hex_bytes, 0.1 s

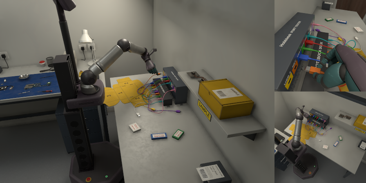R 148 827 1621, 51 86 -2, 2 -3 -100, 4, tips 17 33 124, 16 59 125, 7 45 63, -10 43 56, -22 42 51. Base. Camera 1819, -2 53 85, 100 4 0

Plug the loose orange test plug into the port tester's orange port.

8147F882F800800800FFF800800800800800800800800800800800800800800800800800800
